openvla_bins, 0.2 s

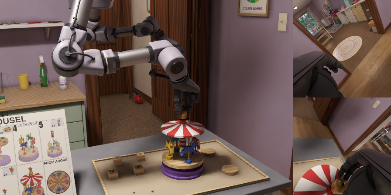R 129 50 1187, 2 96 27, 53 -24 82, 38, tips 15 20 124, 23 72 125, 5 73 125, -11 40 63, -27 39 56. L 137 -200 1776, 10 96 27, -99 11 -4, 96, tips 15 12 123, 26 -105 124, 5 -106 125, -16 -106 122, -40 -102 103. Base. Camera 612, -2 -96 -28

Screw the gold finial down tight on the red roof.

128 128 128 125 49 106 100 128 128 128 128 128 128 128 128 128 128 128 129 128 128 129 128 128 128 128 128 128 255 128 128 128 128 128 128 128 128 128 128 128 128 128 128 128 128 128 128
